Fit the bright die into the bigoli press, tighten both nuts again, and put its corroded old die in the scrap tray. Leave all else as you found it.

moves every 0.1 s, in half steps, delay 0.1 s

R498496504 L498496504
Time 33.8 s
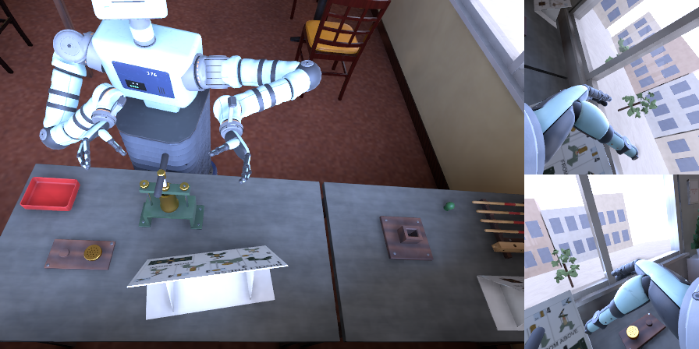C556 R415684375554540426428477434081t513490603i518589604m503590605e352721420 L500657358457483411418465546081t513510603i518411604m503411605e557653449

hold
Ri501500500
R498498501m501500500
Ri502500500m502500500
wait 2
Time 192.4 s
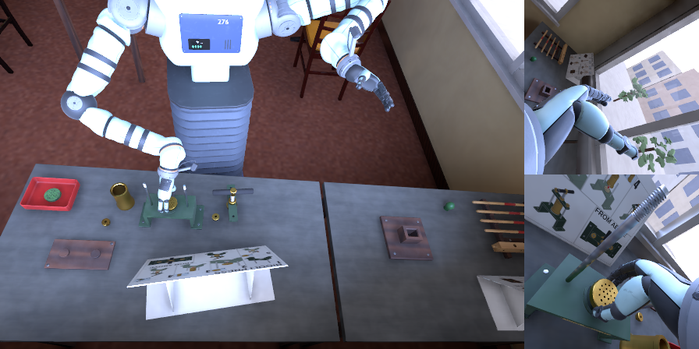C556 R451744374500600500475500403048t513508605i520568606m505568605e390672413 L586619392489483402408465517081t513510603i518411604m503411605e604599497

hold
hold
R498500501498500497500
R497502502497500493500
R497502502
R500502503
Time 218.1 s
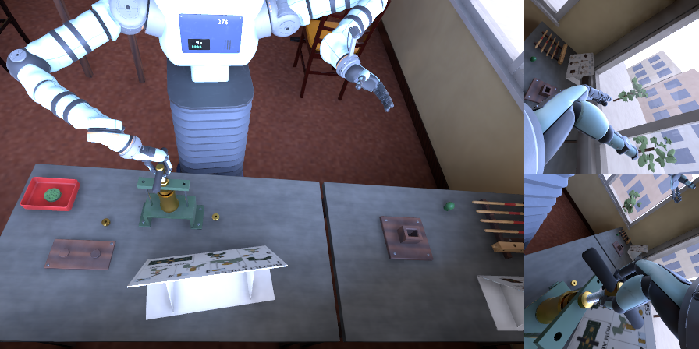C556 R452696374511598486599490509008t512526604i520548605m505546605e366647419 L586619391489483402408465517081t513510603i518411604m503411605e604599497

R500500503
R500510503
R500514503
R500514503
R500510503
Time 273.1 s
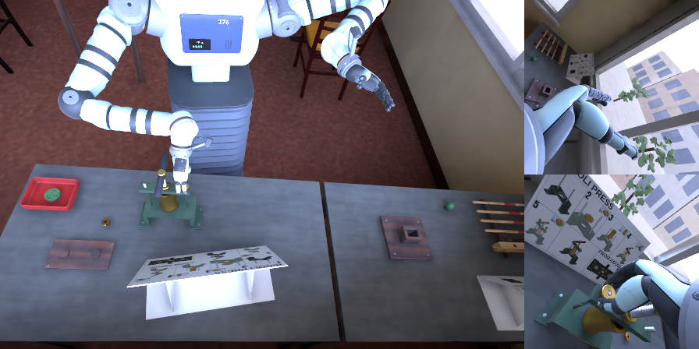C556 R467715374501600500491501400020t513523604i520555604m505555605e394663406 L587619392489483402408465517081t513510603i518411604m503411605e604599497

R496496501500522503500
hold
R496498501
Rt501516495i500496499
Rt500508498i500498500m500497499
Rt500499500i499500500m500501500
Ri499501500
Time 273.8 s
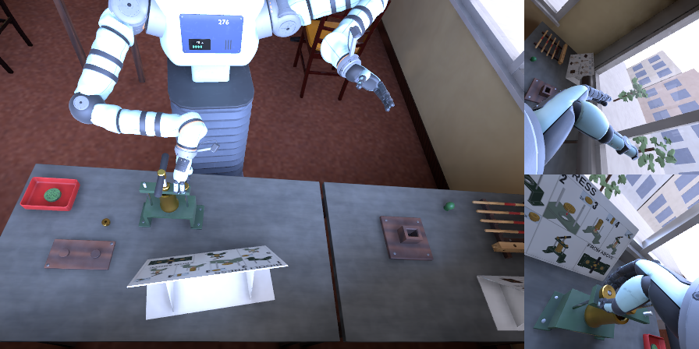C556 R467715374500600499468499405021t513522604i520555605m505556605e400666405 L586619392489483402408465517081t513510603i518411604m503411605e604599497

Rt500499500i500502500m500502500
Rt500499500i500503500m500502500
Rt500498500i500504500m500504500
Rt500491499i500510500m500509500
Rt500487499i500511500m500511500
Rt500491499
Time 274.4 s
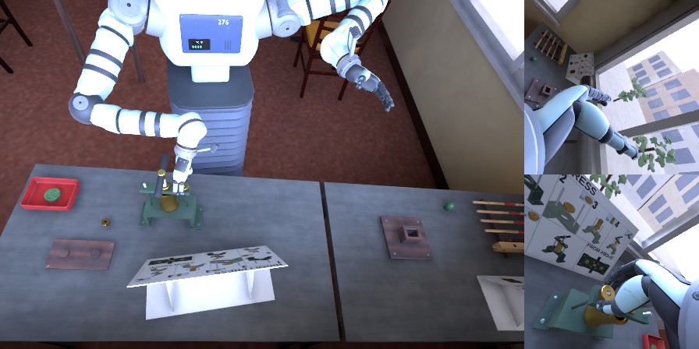C556 R467715374500600500468500405028t513518605i520558605m505559605e400666405 L586619392489483402408465517081t513510603i518411604m503411605e604600497

Rt500496500i500505500m500505500
hold
hold
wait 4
R501486502e501488494
R504470502
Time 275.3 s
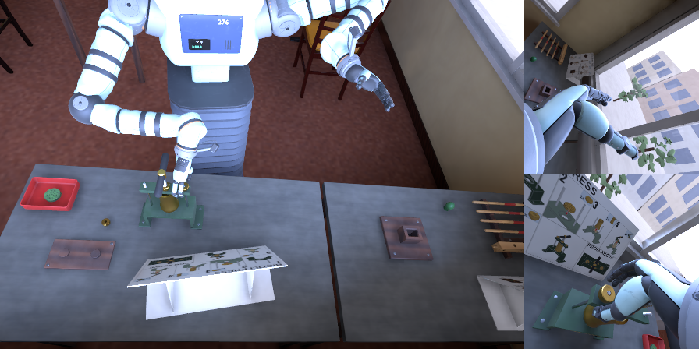C556 R467714374500600500468500405049t513508604i520569605m506569605e400666405 L586619392489483402408465517081t513510603i518411604m503411605e604600497

R514448502499500498500
R527424502495498497500
R519402498481492492500
R494388492462484484500
R451404490453486483500
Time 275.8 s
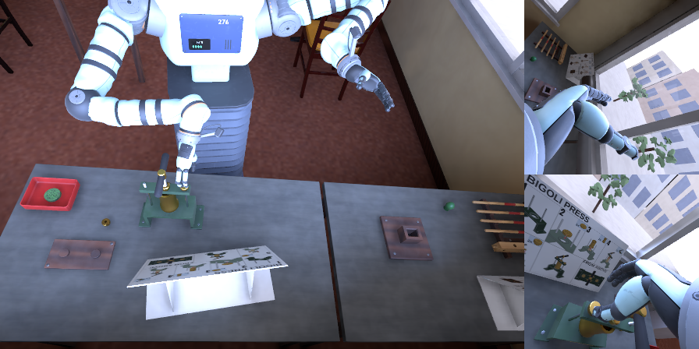C556 R471695373505599489472491404049t513508604i520569605m506570605e402658401 L586619391489483402408465517081t513510603i518411604m503411605e604599497

R405438487454496488500
R378472485459502494500e377472555
R371492483467506501500e388464561
R373508482477510506500e403462565
R378520482483512508500e422466565
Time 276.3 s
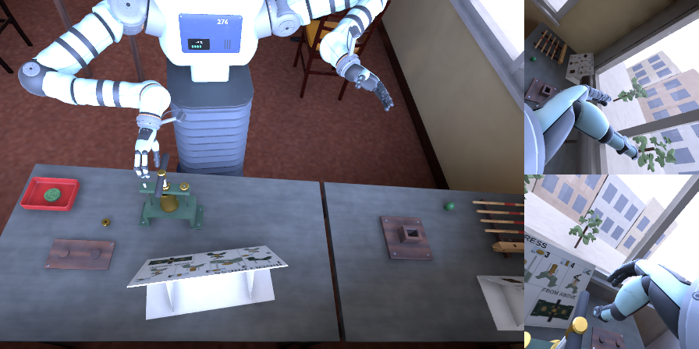C556 R444684368511588454472458413049t513508604i520569605m506570605e374650412 L586618392489483402408465517081t513510603i518411604m503411605e604600497

R386540486490514510500e439476559
R396562488497514510500e458486547
R410582490502514506500e475504533
R421596494507512505500e487518523
R431604497510512503500e496526514
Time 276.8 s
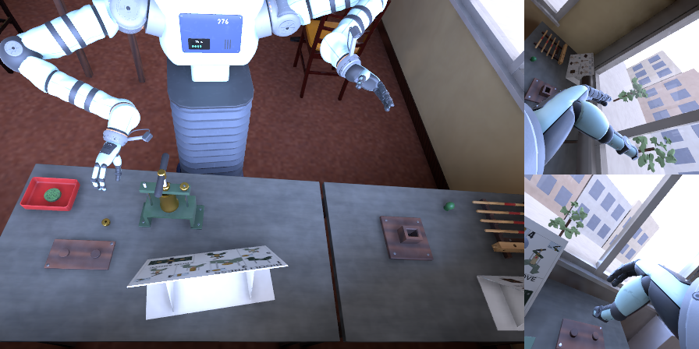C556 R417698364499586449466452419049t513508604i520569605m506570605e359644426 L586619392489483402408465517081t513510603i518411604m503411605e604599497

R436606497511512501500
R445608498518512501500
R453610499529512498500e515530493
R460614498536510494500e522526483
R470618498544508491500e530528476
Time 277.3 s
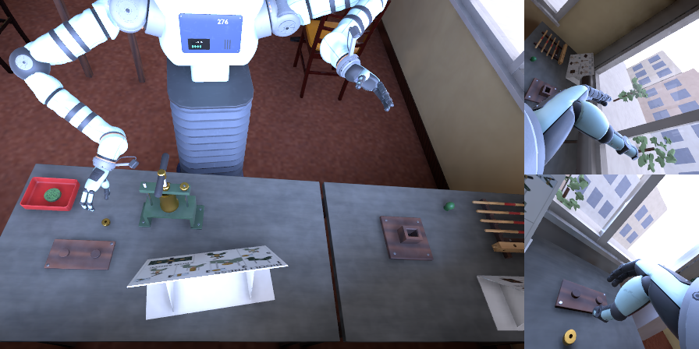C556 R399733363494594468457469416049t513508604i520569605m506570605e360653428 L586618392489483402408465517081t513510603i518411604m503411605e604599497

R479606499544508491500e534528473
R484588500538506493500e536528474
R490568500525504496500e530526483
R496546501510502497500e524524491
R497526502
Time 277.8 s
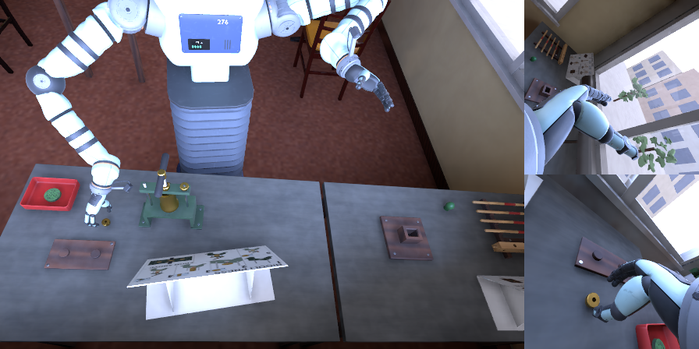C556 R395759363500600499451499413049t513508604i520569605m506570605e369661422 L586619391489483402408465517081t513510603i518411604m503411605e604599497

hold
R501498502500500500500
R501496502
hold
hold
hold
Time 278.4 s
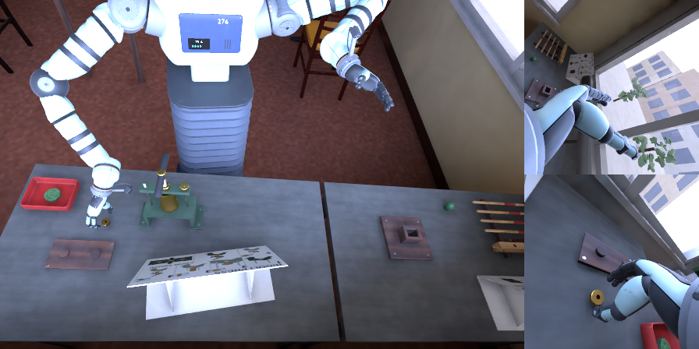C556 R395761363500600500451500413049t513508604i520569605m506570605e371663421 L586619392489483402408465517081t513510603i518411604m503411605e604599497

R501496502
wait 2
R500500500t500502500i500499500
R497512500t500507500i500494500m500494500
R496526501t500513500i500488500m500488500
R498532501t500512500i500488500m500488500
R501530502t500511500i500489500m500489500
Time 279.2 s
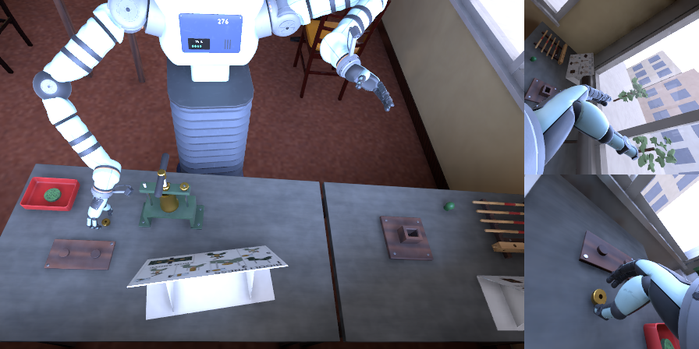C556 R394764363500600500451500413038t513514604i520564605m506564605e372666421 L586619392489483402408465517081t513510603i518411604m503411605e604599497

R500518503t500501500i500500501m500499500
Rt500506499i500498500m500497499
Rt501512496i499495498m500495497
Rt501516495i499493497m499492497
Rt501514496
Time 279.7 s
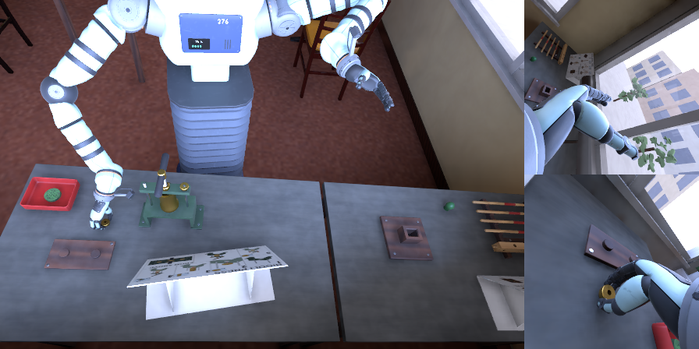C556 R395769363500600500451500413023t513522604i520557605m506557605e375669422 L586619392489483402408465517081t513510603i518411604m503411605e604599497

Rt501515496i499492498m499491497
hold
hold
hold
hold
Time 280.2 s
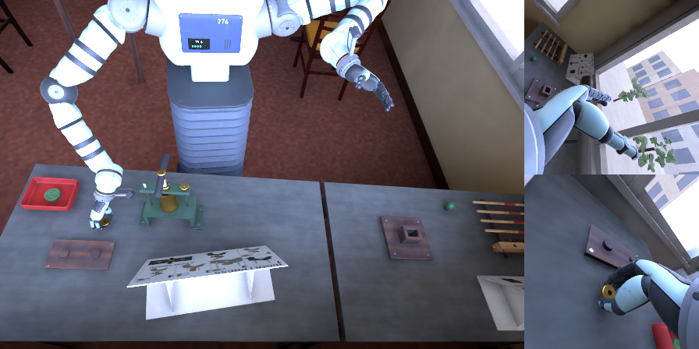C556 R395769363500600500451500413020t513524604i520555605m505556604e375669422 L586619392489483402408465517081t513510603i518411604m503411605e604599497

R498490501
R498482501
R501474502
R500472503
R500482503
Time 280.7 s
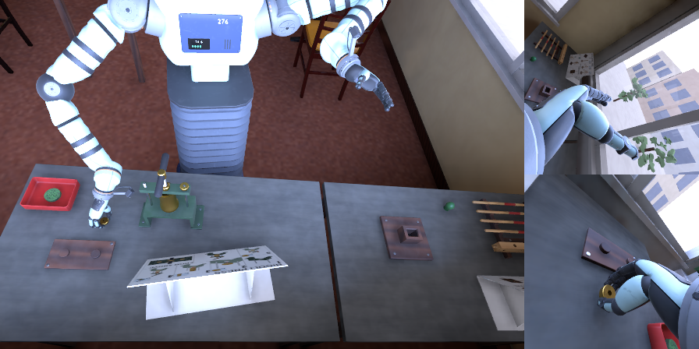C556 R395766363500600500451500413020t513523604i520555605m505556604e373667422 L586619392489483402408465517081t513510603i518411604m503411605e604599497

R498492501t500515495
hold
hold
R500480500
R501460502e485470494
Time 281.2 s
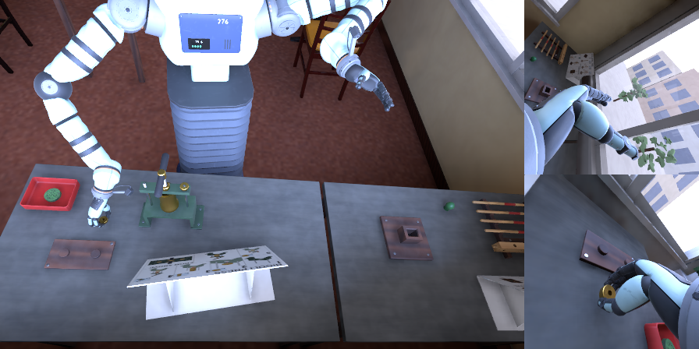C556 R395764363500600500451500413020t513523604i520555605m505556604e372666422 L586619392489483402408465517081t513510603i518411604m503411605e604599497

R502434503500492500500
R506410501500484500500
R510390500500470500500
R514380502500458500500e459404512
R515374503502454499500
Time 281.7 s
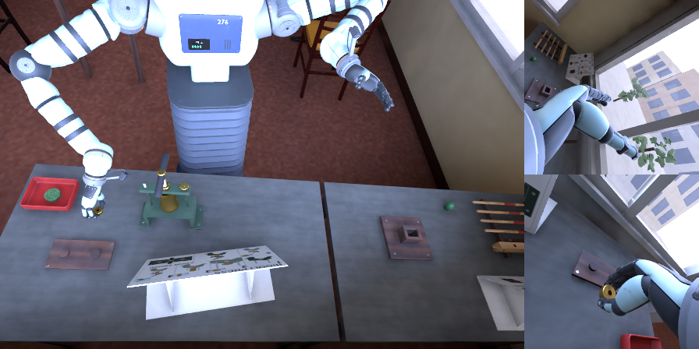C556 R396741363500600499467499406020t513523604i520555605m505556604e363651423 L586618392489483402408465517081t513510603i518411604m503411605e604599497

R518374503503450500500
R524378504503438500500
R528390506502426499500
R526428507502424499500
R527466509502426499500e509452495
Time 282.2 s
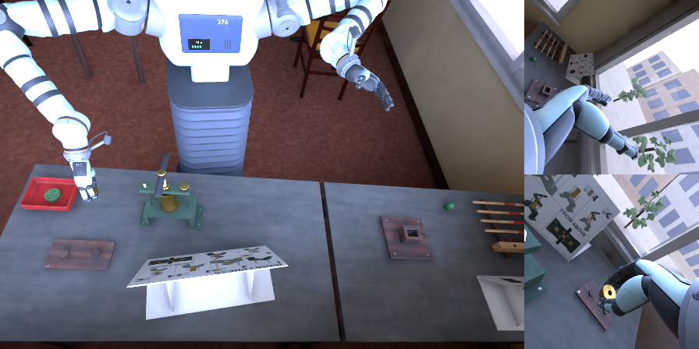C556 R402710364499600500524500403020t513523604i520555605m505556604e355626430 L586618392489483402408465517081t513510603i518411604m503411605e604599497

R527484509500432497500
R522488505500442497500e516472482
R518492503500450500500e507502489
R519494505500452500500e496530498
R522496508500444500500e493542501
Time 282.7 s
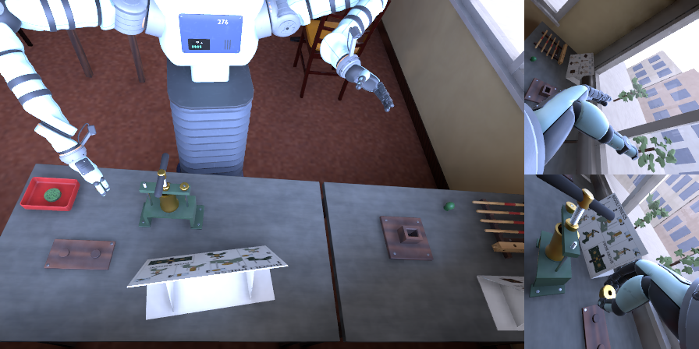C556 R409708365499600500572501431020t513523604i520555605m505556604e358618428 L586619391489483402408465517081t513510603i518411604m503411605e604599497

R527494512500426497500
R536494513500410497500
R538494513500404497500t499515496i499494499m501492498
R540496512500404500500
R538496513500404500500e550526444
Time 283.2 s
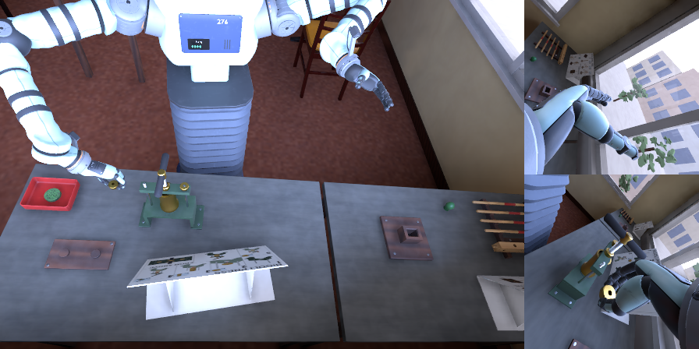C556 R417707368500600500600500501020t512524604i519555605m505556605e360631423 L586619392489483402408465517081t513510603i518411604m503411605e604599497

R537494511500404500500
R537494511501404502500
R537498514500404503500t502515495m499490496
R537496514500404503500e576508447
R536496513500406503500e578502450
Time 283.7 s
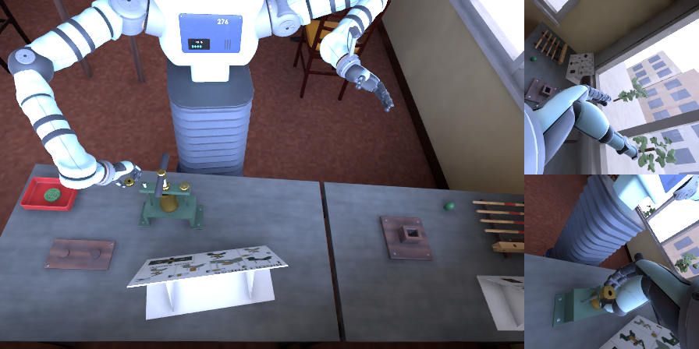C556 R426707371501600500567499574020t510524604i519555605m506557605e376638408 L586619392489483402408465517081t513510603i518411604m503411605e604599497

R533496509498412504500
R529496508498424504500t503515496
R521496507500444503500
R511496507498464501500
R504496505498484501500
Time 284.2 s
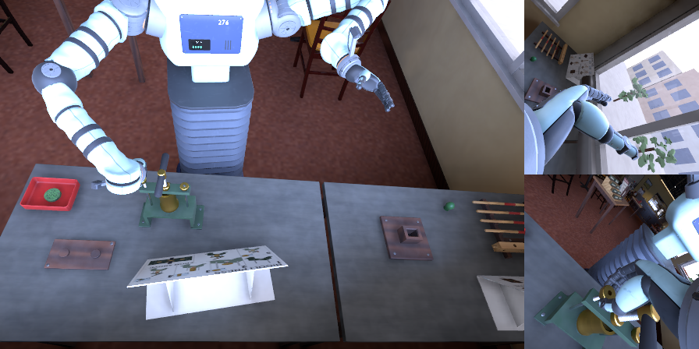C556 R435706373500600501496499600020t512524604i519555605m505556605e392639399 L586619392489483402408465517081t513510603i518411604m503411605e604600497

hold
hold
hold
hold
R500506503
R499512506
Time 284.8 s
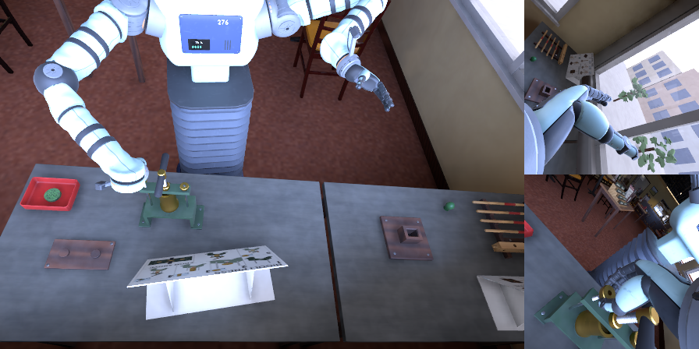C556 R436706373500600500492500600020t512523604i519555605m505556605e393638399 L586619392489483402408465517081t513510603i518411604m503411605e604600497

R498512504
R498508504
R500504503
R498504501
R498504501
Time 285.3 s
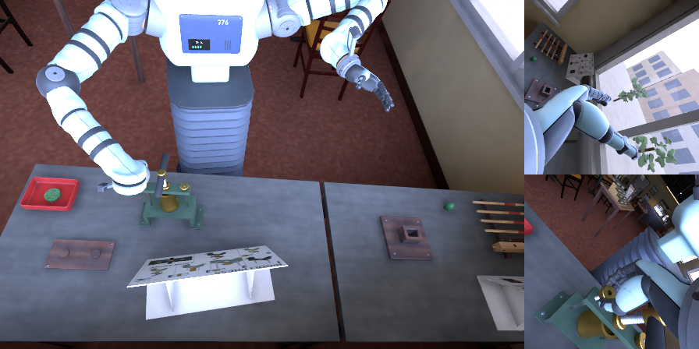C556 R436710374500600500492500600020t512523604i519555605m505556605e394641399 L586619392489483402408465517081t513510603i518411604m503411605e604600497

R498502501
R498500501
hold
hold
R500502503
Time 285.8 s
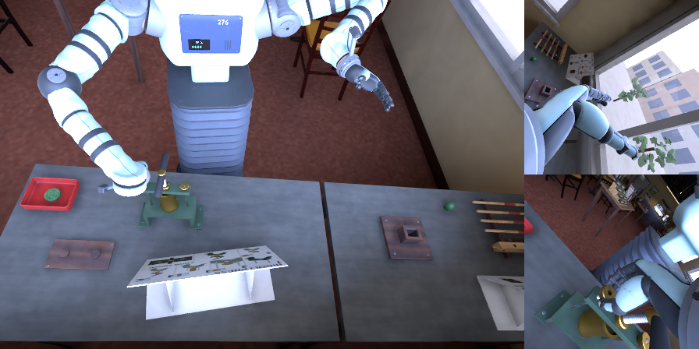C556 R436711374500600500492500600020t513524604i519555605m505556605e394641399 L586619392489483402408465517081t513510603i518411604m503411605e604600497

R500506503
R498508501
R498508501500504500500
R500504503500526500500
R500498503500552500500
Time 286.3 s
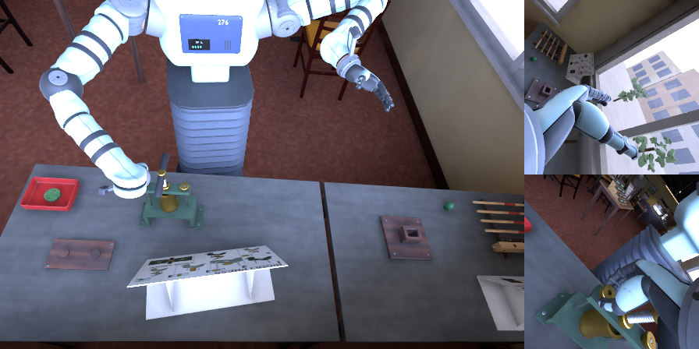C556 R436713374500600500496500600020t513524604i520555605m505556605e394643399 L586619392489483402408465517081t513510603i518411604m503411605e604600497

R498498501499576498500
R498498501499590498500e443494528
R498498501500596500500 Le499496498
R498498501500598500500
R500498500499598498500
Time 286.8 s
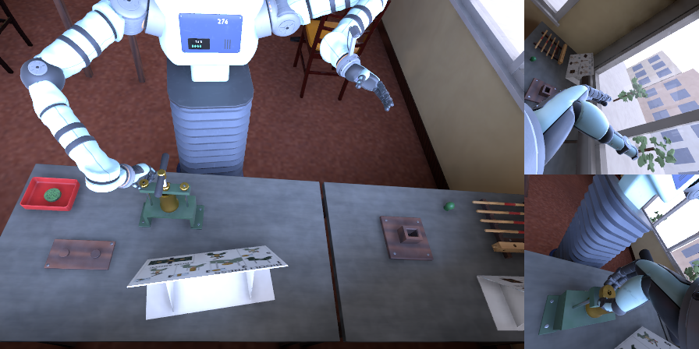C556 R436713374499600500567500574020t513524604i520555605m505556605e382642405 L586618392489483402408465517081t513510603i518411604m503411605e604599497

R500498500499598498500e438480544
R498498501499598498500
R497500500499596498500
R499500498499584498500
R499500498500570500500e491454507
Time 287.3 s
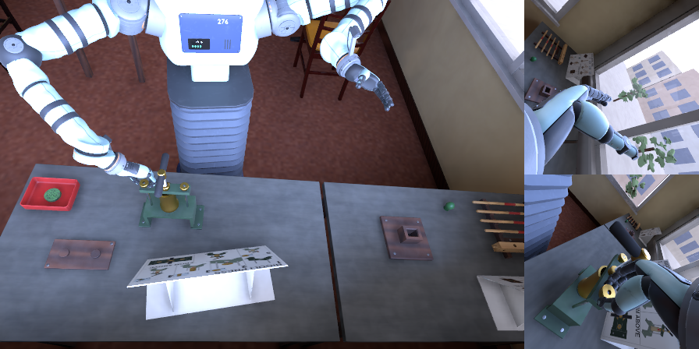C556 R436713374500600500600500491020t514524604i520556605m506556605e366636416 L586618392489483402408465517081t513510603i518411604m503411605e604599497

R497500500500562500500
R497500500500556500500
R498500501500552500500e487516516
R498498501500554500500 Le501504502
R497500500498560501500
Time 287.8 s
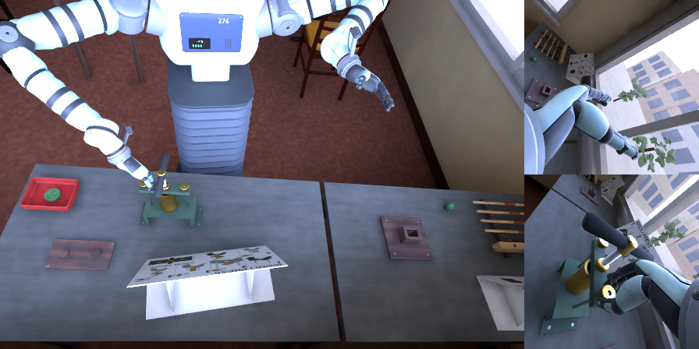C556 R436713374500600501580501440020t513523604i519555605m505556605e364629419 L586618392489483402408465517081t513510603i518411604m503411605e603598496

R497500500498576501500
R497498500497592500500
R496498498497598500500
R496500498498598501500t499516495m500492497
R497500500498598501500
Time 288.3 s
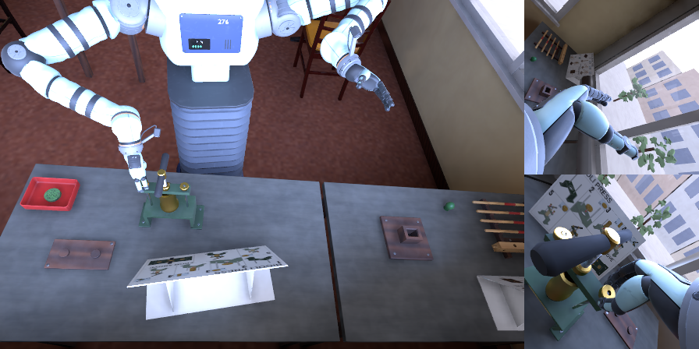C556 R436713374501600501513501401020t514523604i520555605m506555605e364643420 L586619392489483402408465517081t513510603i518411604m503411605e604599497

R497498500500594503500
R497498500500582503500
R497498500498560504500
R496498501500530503500
hold
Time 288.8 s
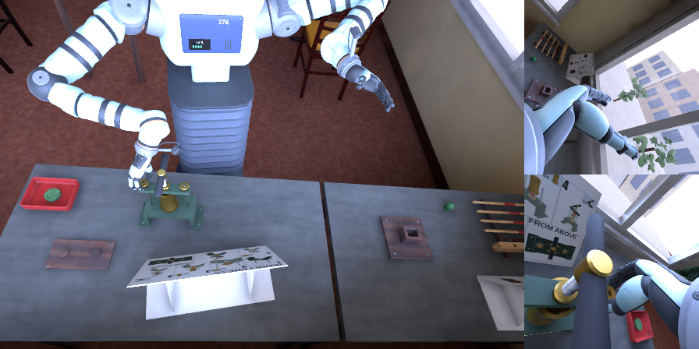C556 R436713374501600499446500416020t511523604i519554605m506555605e377654411 L586619392489483402408465517081t513510603i518411604m503411605e604599497

R494498502501502502500
hold
R496498501t503517494i500495498m499492497
Rt502511497i500497499m499495498
Rt500503500i500499500m500499500
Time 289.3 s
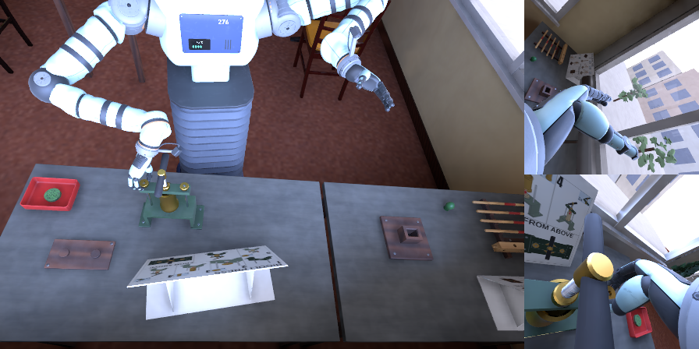C556 R436713374501600499442500418020t512523604i520554605m506555605e378655411 L586619392489483402408465517081t513510603i518411604m503411605e604599497

Rt500499500i499501500m500501500
Rt500499500i499502500m501502500
Rt500499500i500503500m500502500
Rt500498500i500503500m500503500
Rt500497500i500504500m500503500
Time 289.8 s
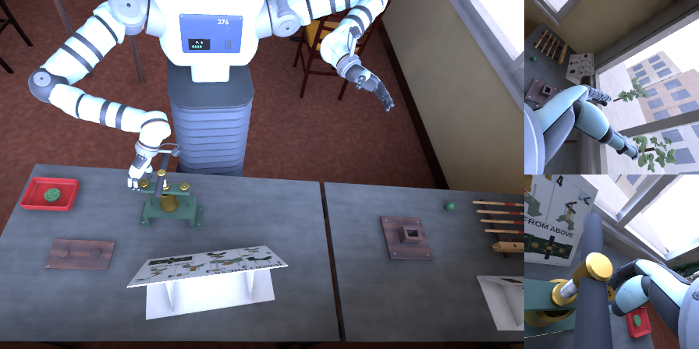C556 R436713374500600500442500418025t512519605i519557605m506558605e378654411 L586619392489483402408465517081t513510603i518411604m503411605e604599497

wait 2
R500498503i500501500m500501500
Rt501500500
Ri501501500
R498496501500492500500
R498498501500466500500
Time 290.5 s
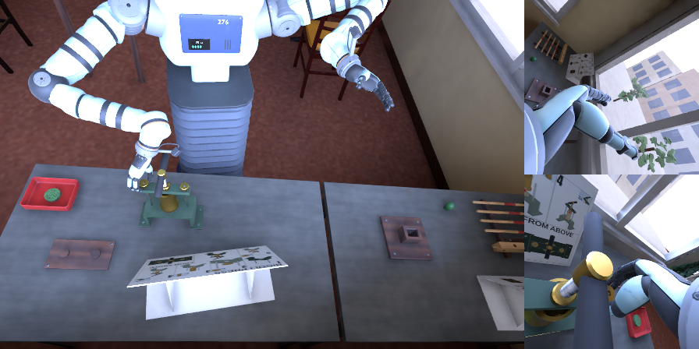C556 R436713374500600500443500418031t512517605i520561605m506561605e378655411 L586619392489483402408465517081t513510603i518411604m503411605e604599497

R500498503500438500500
R497498502500414500500e443464535
R497498502500398500500m499500500
R497496502499392498500
R497496502500394497500
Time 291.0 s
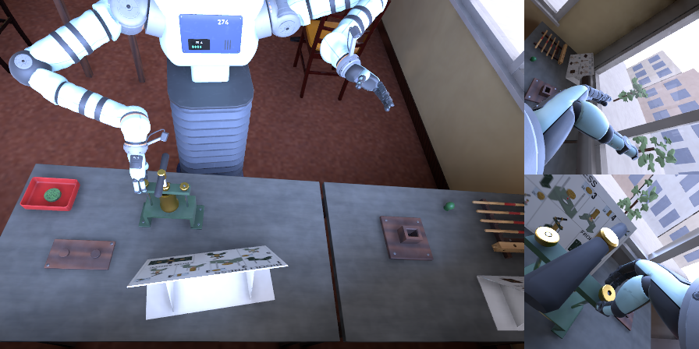C556 R436714374499600500512501401032t513517605i520561605m506561605e367648418 L586619392489483402408465517081t513510603i518411604m503411605e604600497

R500498503502396499500
R501498502502400499500e501428489
R500494500502418496500
R498492497500436497500
R498494497499444498500
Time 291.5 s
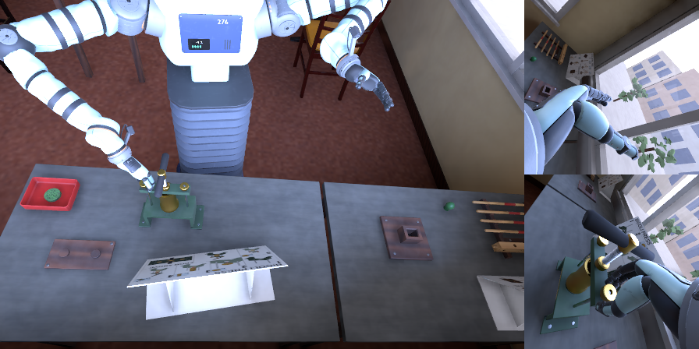C556 R436714374499600501584501446032t513517605i520561605m505561605e363632419 L586619392489483402408465517081t513510603i518411604m503411605e604599497

R499496498500436500500e502534499
R501496502502414499500
R498496504500398497500
R501496502500394497500
R503498500502394499500e562528450
